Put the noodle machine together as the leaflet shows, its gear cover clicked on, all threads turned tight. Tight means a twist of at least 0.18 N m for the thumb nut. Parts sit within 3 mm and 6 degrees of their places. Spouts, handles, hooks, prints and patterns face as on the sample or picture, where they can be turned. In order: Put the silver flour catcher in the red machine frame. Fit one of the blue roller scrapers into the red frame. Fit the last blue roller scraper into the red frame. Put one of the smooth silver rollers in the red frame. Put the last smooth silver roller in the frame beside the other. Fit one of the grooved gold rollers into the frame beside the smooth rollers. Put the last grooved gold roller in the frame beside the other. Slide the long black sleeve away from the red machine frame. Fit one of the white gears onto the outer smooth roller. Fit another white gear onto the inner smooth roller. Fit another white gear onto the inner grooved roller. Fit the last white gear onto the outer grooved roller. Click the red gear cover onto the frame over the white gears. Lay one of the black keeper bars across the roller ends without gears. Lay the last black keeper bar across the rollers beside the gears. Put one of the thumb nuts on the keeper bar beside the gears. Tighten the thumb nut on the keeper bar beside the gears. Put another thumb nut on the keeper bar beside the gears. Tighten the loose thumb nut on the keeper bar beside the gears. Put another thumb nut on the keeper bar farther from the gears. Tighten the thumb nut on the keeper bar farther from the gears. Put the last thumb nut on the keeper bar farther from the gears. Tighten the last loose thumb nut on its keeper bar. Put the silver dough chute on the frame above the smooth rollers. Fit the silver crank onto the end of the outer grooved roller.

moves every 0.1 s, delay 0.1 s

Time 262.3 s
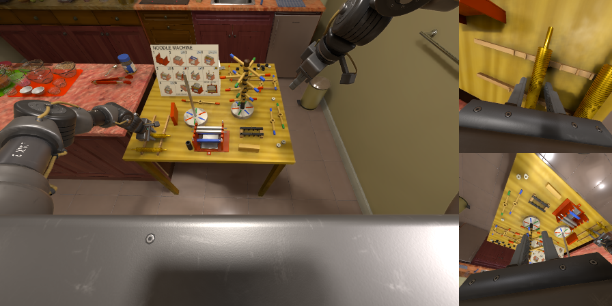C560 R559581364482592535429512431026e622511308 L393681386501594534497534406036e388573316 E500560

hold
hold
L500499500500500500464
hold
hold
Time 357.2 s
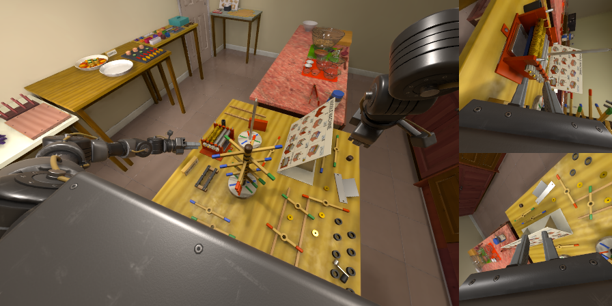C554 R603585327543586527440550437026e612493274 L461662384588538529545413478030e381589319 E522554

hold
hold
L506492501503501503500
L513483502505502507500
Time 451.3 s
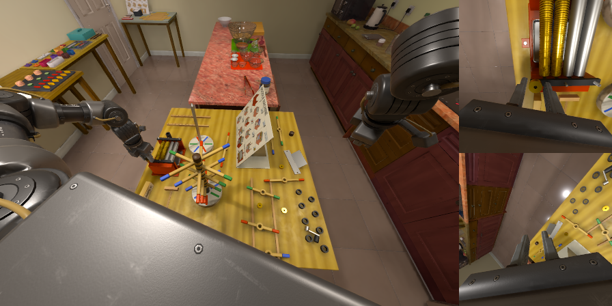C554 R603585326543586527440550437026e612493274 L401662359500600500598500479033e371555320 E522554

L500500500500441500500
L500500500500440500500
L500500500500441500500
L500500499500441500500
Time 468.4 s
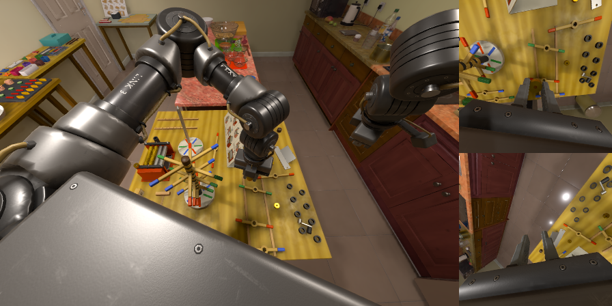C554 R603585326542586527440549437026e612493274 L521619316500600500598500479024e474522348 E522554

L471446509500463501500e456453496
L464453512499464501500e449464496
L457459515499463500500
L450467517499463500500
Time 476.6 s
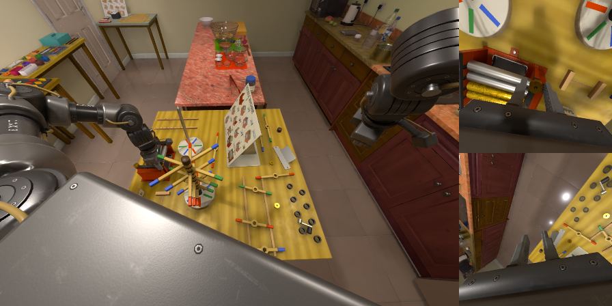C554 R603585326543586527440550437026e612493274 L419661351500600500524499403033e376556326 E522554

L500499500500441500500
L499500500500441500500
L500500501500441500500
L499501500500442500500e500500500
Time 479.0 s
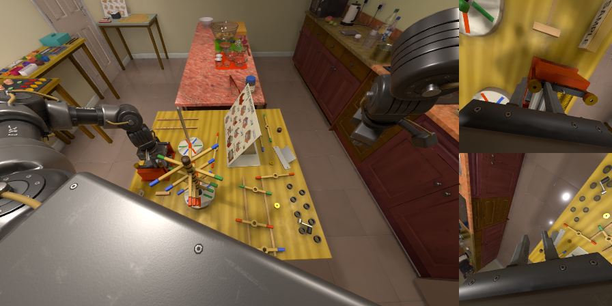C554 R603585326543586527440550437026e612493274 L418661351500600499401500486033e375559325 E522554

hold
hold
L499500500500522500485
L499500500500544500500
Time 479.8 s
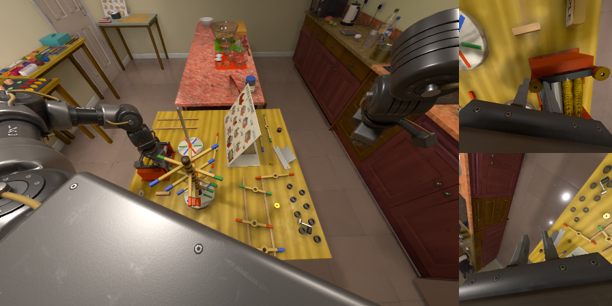C554 R603585326542586527440550437026e612493274 L418661351500600500418500557025e375559325 E522554

L500500500500560500492
L500500500500559500500
L500500500500560500500
L500500500500559500500e500496501
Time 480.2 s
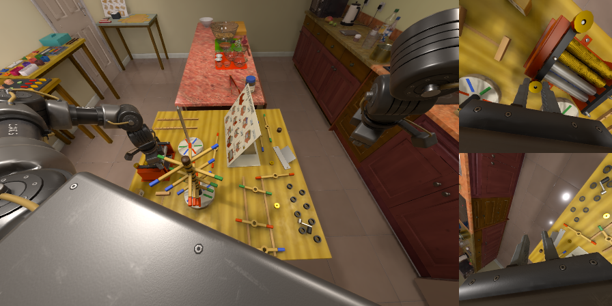C554 R603585326543586527440550437026e612493274 L418661351499600500483500599024e375559325 E522554

L500500500500559500500
L500500500500558500500
L500500500500559500500
L500500500500560500500
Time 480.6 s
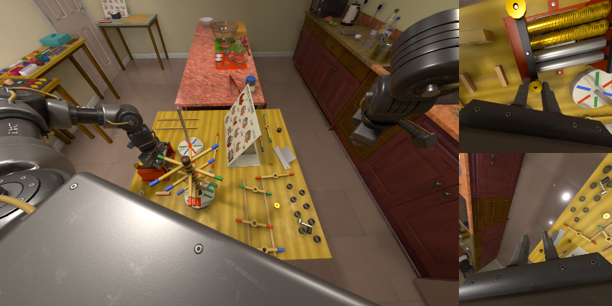C554 R603585326543586527440550437026e612494274 L418661351500600500557500582024e375558326 E522554

L500500500500559499500e500498500
L500501499500559499500
L500501499500560500500
L500501499501560500500e500496501
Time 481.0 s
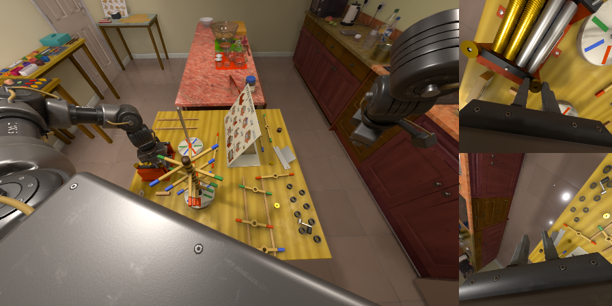C554 R603585326542586527440550437026e612494274 L418662351500600500599500517024e375557326 E522554

L500501499500559500500
L500501499500559500500
L500501499500559500500
L500501499500560500500
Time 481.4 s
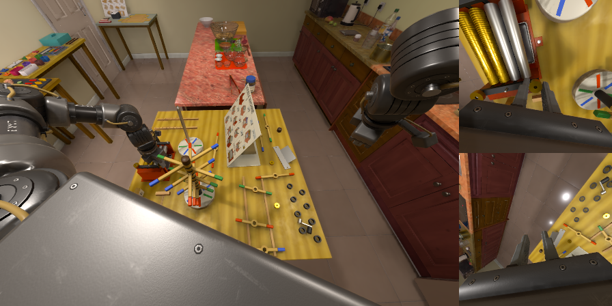C554 R603585326542586527440550437026e612493274 L418661351500600500582500442024e375556326 E522554

L500501499500560500500
L499501499500559500500e503497503
L499501499500559500500
L499501499500559500500
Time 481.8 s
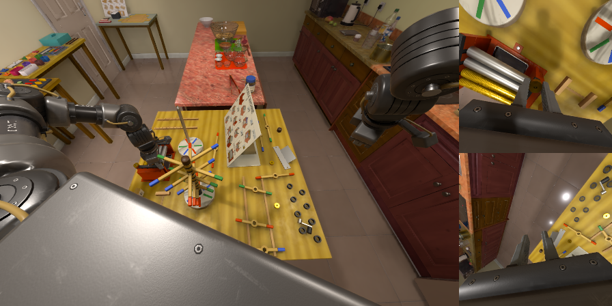C554 R603585326542586527440550437026e612493274 L418661351500600500516500401024e376555327 E522554

L499501499500559500500
L499501499500556500500
L499501499500537500500
L499501500500517500500
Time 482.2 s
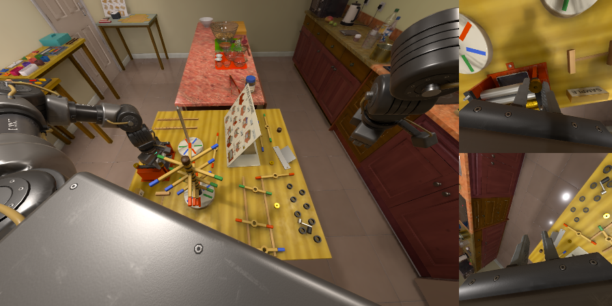C554 R603585326542586527440550437026e612493274 L418661351500600500444500417024e376555327 E522554

hold
hold
hold
L499501500500478500510
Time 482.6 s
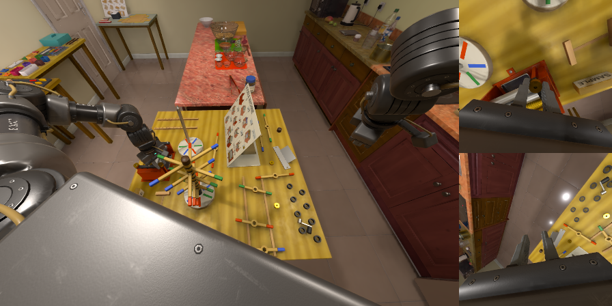C554 R603585327542586527440550437026e612493274 L418661351500600499438500421024e376555327 E522554

L499501500500455500508e500500500
L500500500500441500500
L501499500500440500500
L501499499500441500500
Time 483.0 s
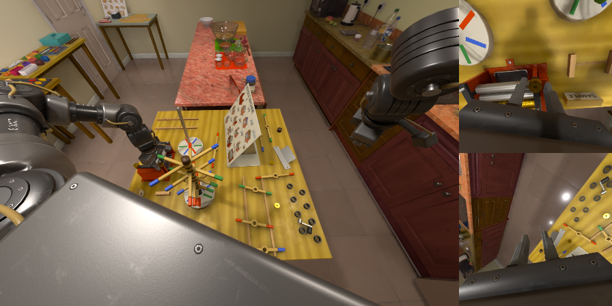C554 R603585326543586527440550437026e612493274 L418661351500600500481500402032e376555327 E522554

L500500500500440500500
L500500500500440500500e499500499
L500500500500441500500
L501500500500441500500
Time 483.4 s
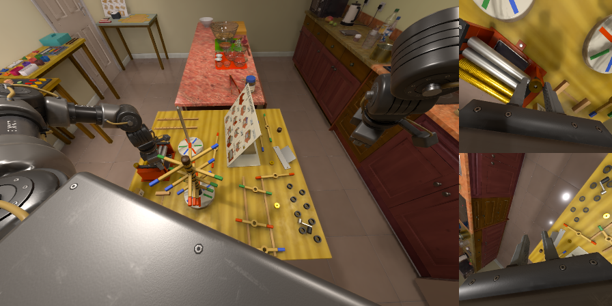C554 R603585327542586527440550437026e612493274 L418661351501600500564500423032e375556326 E522554

L501500500500441500500
L500500500500440500500
L500500500500440500500
L500500500500441500500e500500500
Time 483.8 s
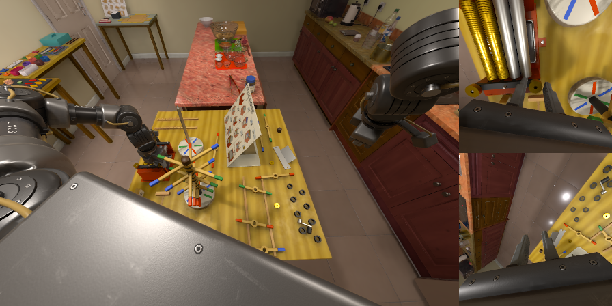C554 R603585326543586527440550437026e612493274 L418662351501600501600499491032e375557325 E522554

L500500500500440500500
L500499500500440500500
L500500500500440500500
L500500500500440500500
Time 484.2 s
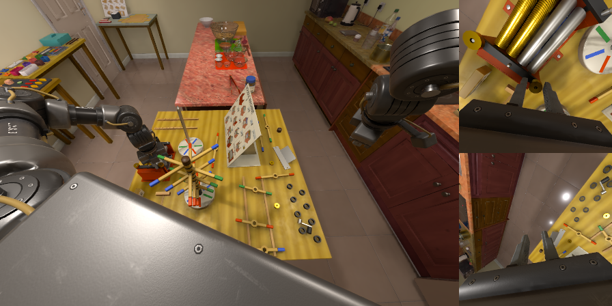C554 R603585326543586527440550437026e612494274 L418662351500600501576499565032e375558325 E522554

L500500500499440500500e500499501
L500499499499441500500
L500499500500441500500
L500500500500441500500
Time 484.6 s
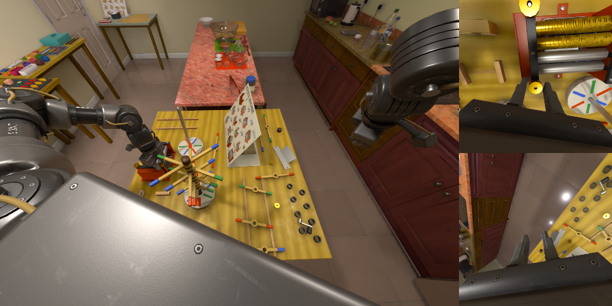C554 R603585326543586527440550437026e612493274 L418661351500600500517500599032e375558325 E522554

L500500499500440500500
L500500499500440500500
L500500500500441500500e501500501
L500500500499441500500
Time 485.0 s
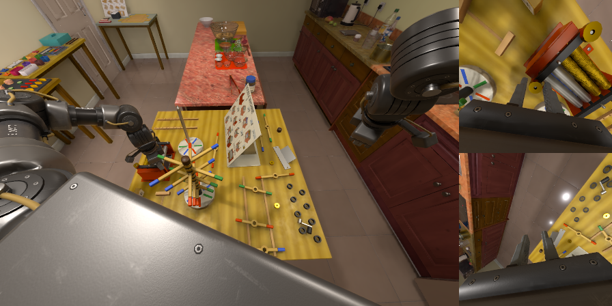C554 R603585326543586527440550437026e612493274 L418661351500600500442499581032e375559325 E522554

L501500500500441500500
L501500500500440500500
L500500499500444500500
L500499500500462500500
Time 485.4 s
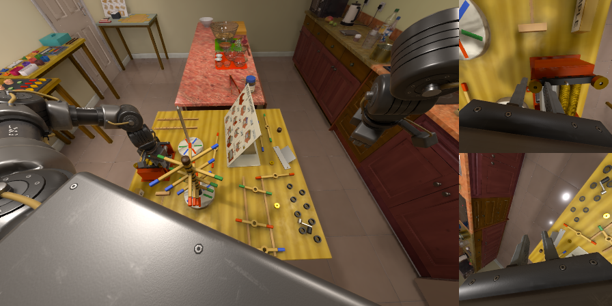C554 R603585326542586527440550437026e612493274 L418662351499600500400499507032e375560324 E522554

L500500500500483500500
L500500500
hold
L500500500500500500500
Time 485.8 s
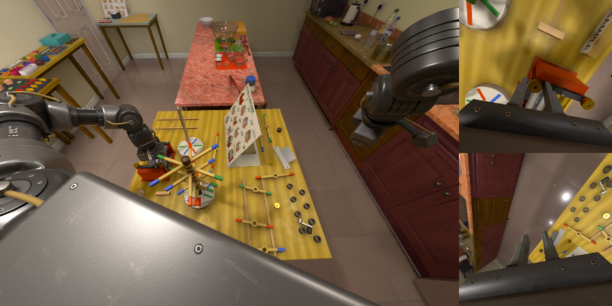C554 R603585326543586527440550437026e612493274 L418661351500600500402499483032e375560324 E522554

L500500500500512500486
L500500500500533500500e501496502
L500500499500551500500
L501499500500558500500
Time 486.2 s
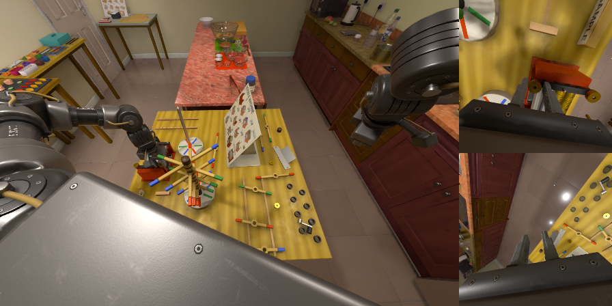C554 R603585326543586527440550437026e612493274 L419662351500600500402500519023e375559325 E522554

L499499499500559500500
L499499499500559500500
L499499499500559500494
L499499499500559500500e502497502
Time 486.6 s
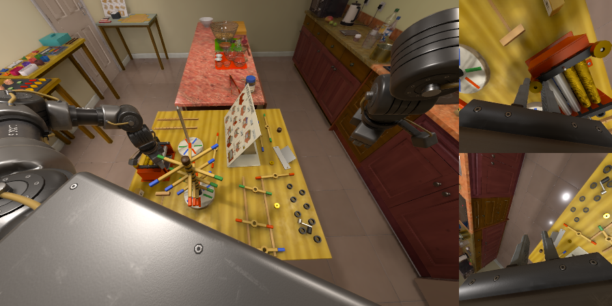C554 R603585326542586527440549437026e612493274 L418662351500600500436500577023e375559325 E522554

L499499500500560500500
L499499500500560500500
L499500500500560500500
L499500500500560500500
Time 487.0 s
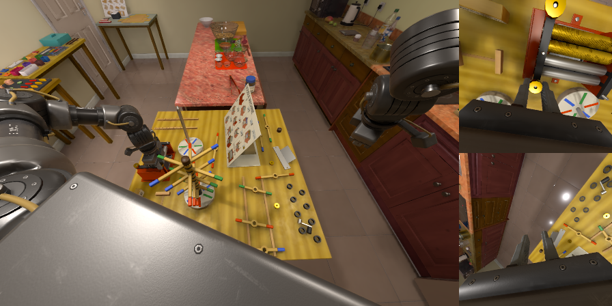C554 R603585326542586527440550437026e612493274 L418662351500600500520500598023e375558325 E522554

L499500500500559500500e500496501
L499500500500560500500
L499500500500560500500
L499500500500560500500
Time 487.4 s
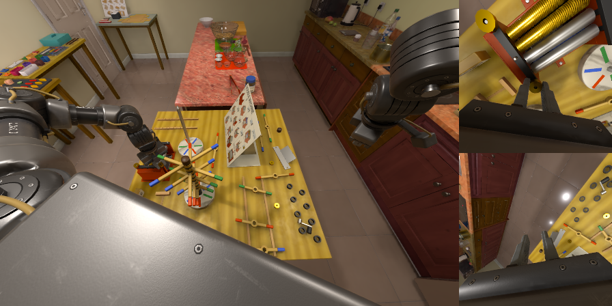C554 R603585326542586527440550437026e612493274 L418662351500600500584500555023e375557326 E522554

L499500500500560500500
L499500500500560500500e500496501
L499500500500559500500
L500500500500559500500
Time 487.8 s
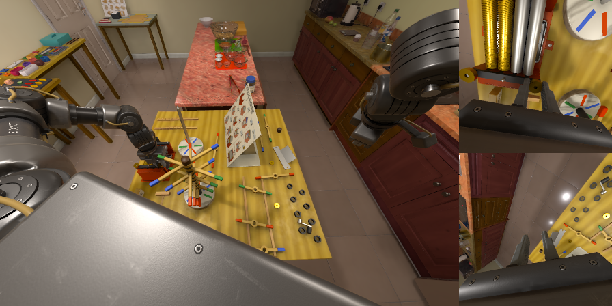C554 R603585326542586527440550437026e612493274 L418662351500600500599500489023e375557326 E522554

L500500500500559500500
L500500500500559500500
L500500500500560499500e501495502
L500500500500560499500
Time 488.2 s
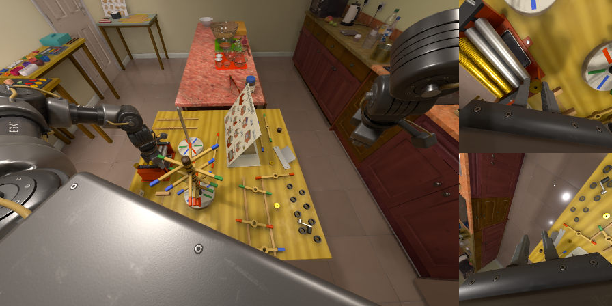C554 R603585326543586527440550437026e612493274 L418662351500600500562500422023e376557326 E522554

L500500500500560500500
L500500500500560500500
L500500499500560500500
L500500499500559500500
